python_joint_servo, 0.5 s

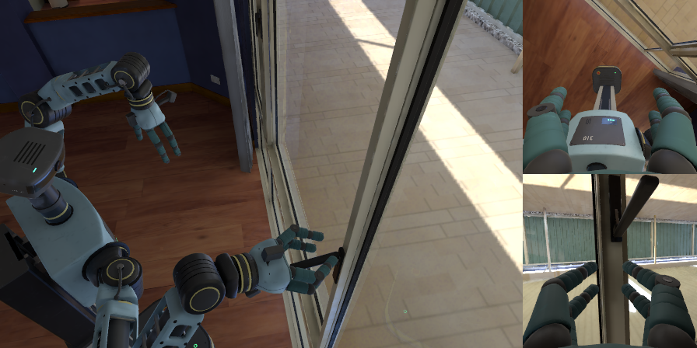R joints 73 124 -28 105 -84 62 109, 353 -594 1468, 88 -38 -30, 40 91 3, 33, tips 19 -24 131, 19 25 131, -19 25 131, -19 -25 131. L joints 159 -5 -119 57 -16 107 -35, 346 -43 1400, 0 0 -100, 0 -100 0, 112, tips 19 66 131, 19 -66 131, -19 -66 131, -19 66 131. Torso joints 768. Camera 89 -748 2015, 45 50 -74, 71 -70 -5
right.servo_j([1.271, 2.162, -0.482, 1.825, -1.469, 1.083, 1.897])
right.gripper.move(0.033)
right.move_thumb(0.019, -0.024, 0.131)
right.move_index(0.019, 0.025, 0.131)
right.move_middle(-0.019, 0.025, 0.131)
right.move_ring(-0.019, -0.025, 0.131)
left.servo_j([2.781, -0.090, -2.070, 1.001, -0.285, 1.874, -0.604])
left.gripper.move(0.112)
left.move_thumb(0.019, 0.066, 0.131)
left.move_index(0.019, -0.066, 0.131)
left.move_middle(-0.019, -0.066, 0.131)
left.move_ring(-0.019, 0.066, 0.131)
torso.move(0.768)

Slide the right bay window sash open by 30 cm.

right.servo_j([1.466, 2.138, -0.801, 1.857, -1.595, 0.687, 1.827])
right.move_thumb(0.019, -0.025, 0.131)
right.move_ring(-0.019, -0.024, 0.131)
left.servo_j([2.782, -0.089, -2.070, 1.004, -0.285, 1.873, -0.604])
